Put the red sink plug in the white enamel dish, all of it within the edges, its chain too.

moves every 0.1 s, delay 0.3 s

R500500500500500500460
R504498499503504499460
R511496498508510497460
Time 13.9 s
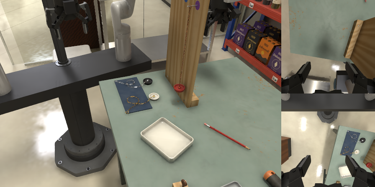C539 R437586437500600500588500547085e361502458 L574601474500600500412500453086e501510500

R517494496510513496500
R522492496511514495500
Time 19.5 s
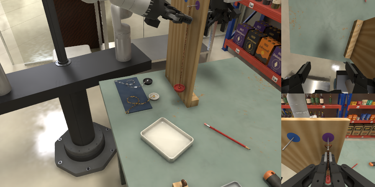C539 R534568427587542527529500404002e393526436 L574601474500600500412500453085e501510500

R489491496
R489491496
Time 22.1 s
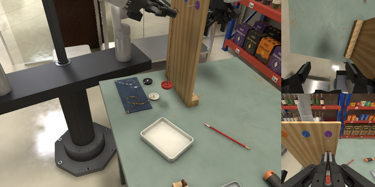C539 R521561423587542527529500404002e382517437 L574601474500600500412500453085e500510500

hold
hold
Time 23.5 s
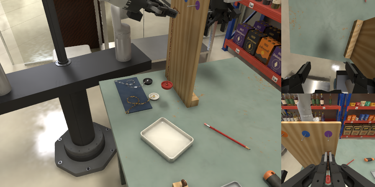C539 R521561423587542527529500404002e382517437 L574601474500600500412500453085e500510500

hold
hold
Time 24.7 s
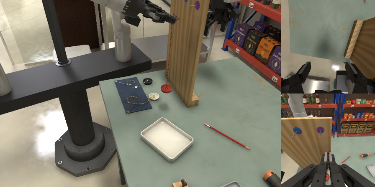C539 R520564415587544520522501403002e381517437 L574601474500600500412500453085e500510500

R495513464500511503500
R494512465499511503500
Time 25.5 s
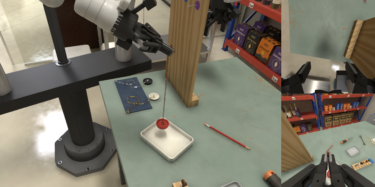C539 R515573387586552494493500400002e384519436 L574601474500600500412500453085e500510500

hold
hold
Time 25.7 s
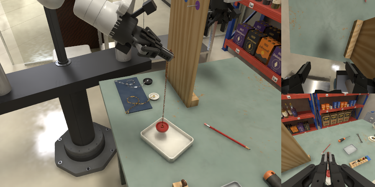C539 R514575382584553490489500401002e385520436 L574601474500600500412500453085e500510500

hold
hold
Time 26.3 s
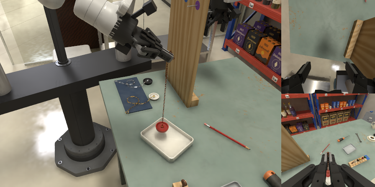C539 R514575382584553490488500401002e385520437 L574601474500600500412500453085e500510500

hold
hold
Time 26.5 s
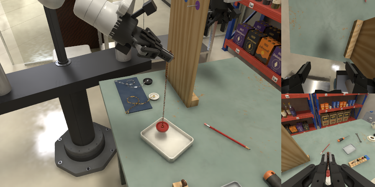C539 R514575382584553490488500401002e385520437 L574601474500600500412500453085e501510500

hold
hold
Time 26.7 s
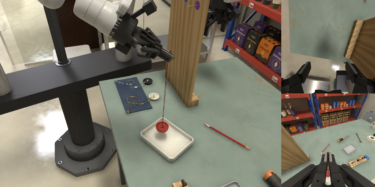C539 R514575382584553490488500401002e385520437 L574601474500600500412500453085e501510500

hold
hold
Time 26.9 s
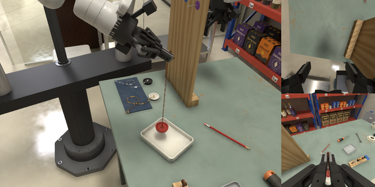C539 R514575382584553490488500401002e385520437 L574601474500600500412500453085e501510500

hold
hold
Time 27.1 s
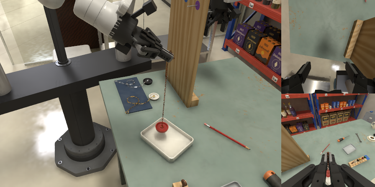C539 R514575382584553490488500401002e385520437 L574601474500600500412500453085e501510500

hold
hold
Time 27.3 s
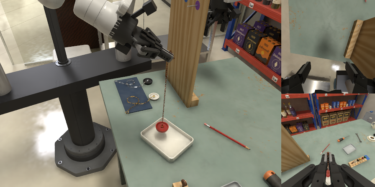C539 R514575382584553490488500401002e385520437 L574601474500600500412500453085e501510500

hold
hold
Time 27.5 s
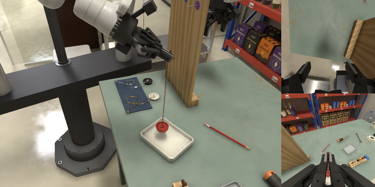C539 R514575382584553490488500401002e385520437 L574601474500600500412500453085e500510500

hold
hold
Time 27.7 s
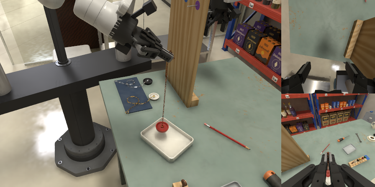C539 R514575382584553490488500401002e385520437 L574601474500600500412500453085e500510500

hold
hold
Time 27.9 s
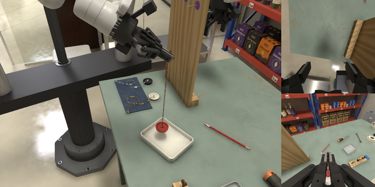C539 R514575382584553490488500401002e385520437 L574601474500600500412500453085e500510500

hold
hold
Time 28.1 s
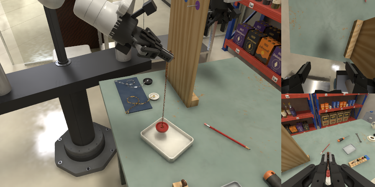C539 R514575382584553490488500401002e385520437 L574601474500600500412500453085e500510500

hold
hold
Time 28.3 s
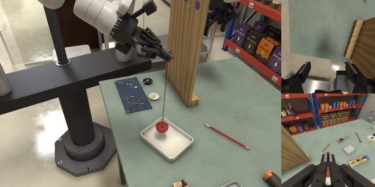C539 R514575382584553490488500401002e385520437 L574601474500600500412500453085e500510500

hold
hold
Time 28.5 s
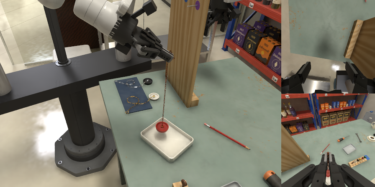C539 R514575382584553490488500401002e385520437 L574601474500600500412500453085e500510500

hold
hold
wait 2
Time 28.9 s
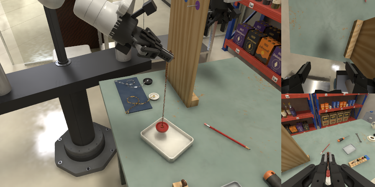C539 R514575382584553490488500401002e385520437 L574601474500600500412500453085e500510500

hold
hold
hold
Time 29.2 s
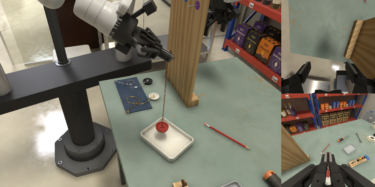C539 R514575382584553490488500401002e385520437 L574601474500600500412500453085e500510500

hold
hold
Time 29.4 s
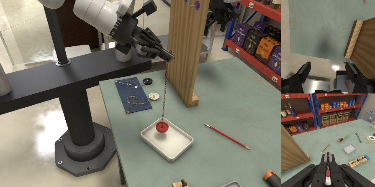C539 R514575382584553490488500401002e385520437 L574601474500600500412500453085e500510500

hold
hold
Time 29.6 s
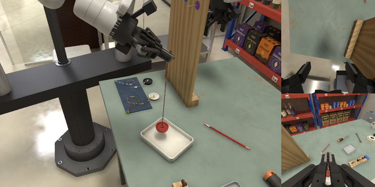C539 R514575382584553490488500401002e385520437 L574601474500600500412500453085e500510500

hold
hold
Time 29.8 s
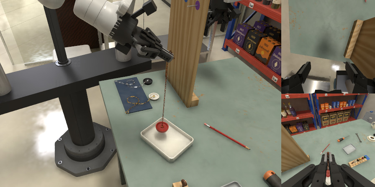C539 R514575382584553490488500401002e385520437 L574601474500600500412500453085e500510500

R500507500
R500514500
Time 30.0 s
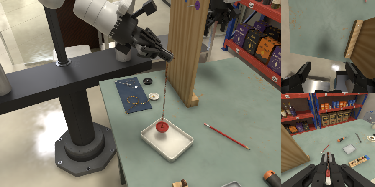C539 R514575382584553490488500401002e385520437 L574601474500600500412500453085e500510500

R500519500
R500517499
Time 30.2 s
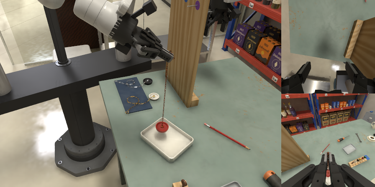C539 R514575382584553490488500401002e385520437 L574601474500600500412500453085e500510500

R499515499e501502498
R500516499
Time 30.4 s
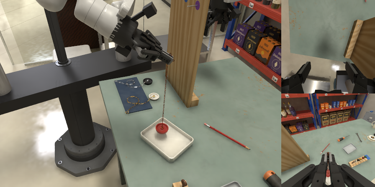C539 R515577382584553490488500401002e385520436 L574601474500600500412500453085e500510500

R503520498500500502500
R505526495501501504500
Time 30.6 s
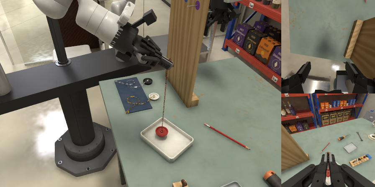C539 R515582382584553490488500401002e385521435 L574601474500600500412500453085e501510500

R507533494501501505500
R508538493501502506500
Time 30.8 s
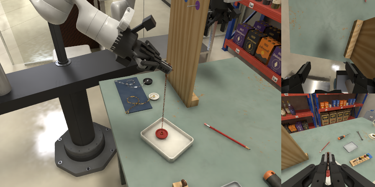C539 R515585382584553490488500401002e386521434 L574601474500600500412500453085e501510500

R508542493501502506500
R507544493501502506500
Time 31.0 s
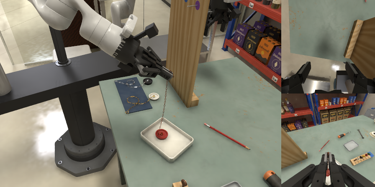C539 R516591381582556490487500401002e389524433 L574601474500600500412500453085e500510500

R506545494501502507500
R506544495501502507500e524527502
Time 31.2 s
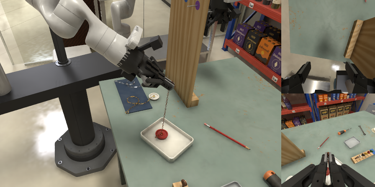C539 R517597380580558489487500401002e393528433 L574601474500600500412500453085e500510500

R505543495501502507500
R505543496501502507500
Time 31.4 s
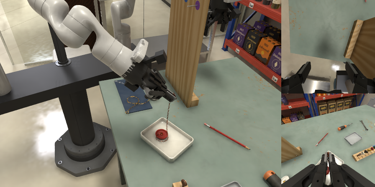C539 R519607378577563489485501401002e398534431 L574601474500600500412500453085e500510500

R504539496500502506500
R504535497500501505500
